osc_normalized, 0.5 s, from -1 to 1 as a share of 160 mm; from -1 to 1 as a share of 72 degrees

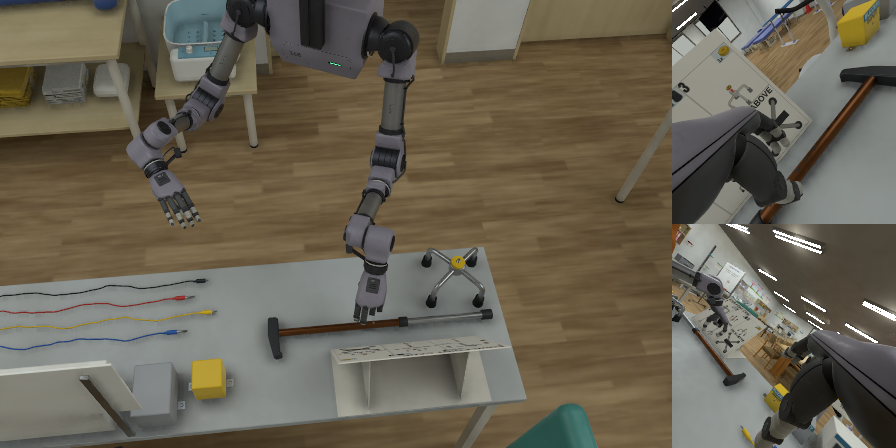R 579 -191 256, 33 47 -82, 47 67 58, 96, tips 15 -12 123, 26 105 124, 5 106 125, -16 106 122, -40 102 103. L 598 334 92, 0 0 -100, -99 -13 0, 50, tips 15 -14 124, 23 -79 125, 5 -79 125, -11 -40 66, -27 -37 59. Base. Camera 1405 524 1669, -55 -19 -82, -34 94 1

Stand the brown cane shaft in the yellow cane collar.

[0.000, 0.000, 0.000, 0.000, 0.000, 0.000, -1.00, 0.000, 0.000, 0.000, 0.000, 0.000, 0.000, 0.000, 0.000, 0.000, 0.000, 0.000, 0.000, 0.000, 0.000, 0.000, 0.173, -0.169, -0.200, -0.001, 0.000, 0.175, -0.06, 0.000, 0.000, 0.000, 0.000, 0.000, 0.000, 0.000, 0.000, 0.000, 0.000, 0.000, 0.000, 0.000, 0.000, 0.000, 0.000, 0.000, 0.000]
